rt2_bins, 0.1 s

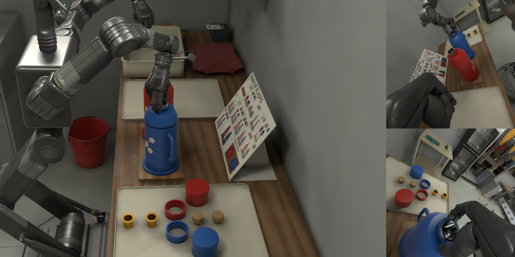R 396 -89 296, 0 0 -100, -38 -93 0, 54, tips 16 12 124, 23 81 125, 6 81 125, -10 43 56, -22 42 51. L 325 406 371, 0 -1 -100, -43 90 0, 0, tips 21 -44 81, 17 -46 124, 6 -43 74, -10 -40 67, -22 -38 60. Base. Camera 341 -1527 1181, 10 82 -57, 99 -10 4

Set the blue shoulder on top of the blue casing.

0 128 128 128 129 128 166 108 128 127 128 128 130 128 128 130 128 128 128 128 128 128 128 128 128 128 128 128 128 255 128 128 128 128 128 128 128 128 128 128 128 128 128 128 128 128 128 128
